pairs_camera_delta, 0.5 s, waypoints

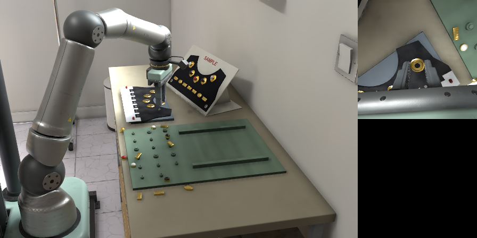R -63 -66 1461, 0 89 45, -32 42 -85, 26. Camera 671, 0 -89 -45

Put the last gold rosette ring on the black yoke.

position x=-5 y=+1 z=+25 rotation rx=+0.3 ry=+0.0 rz=-0.1 grip=-26
